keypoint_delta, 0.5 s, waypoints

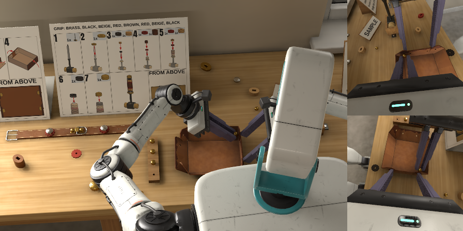R 195 1355 1000, -51 86 0, -1 0 100, 84. L 150 1367 1052, 71 71 1, 1 0 -100, 13. Base. Camera 1407, -1 77 64, 100 2 0

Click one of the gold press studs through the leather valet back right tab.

R499508499503502500502501500 L501505489498500513498500487 B500500500
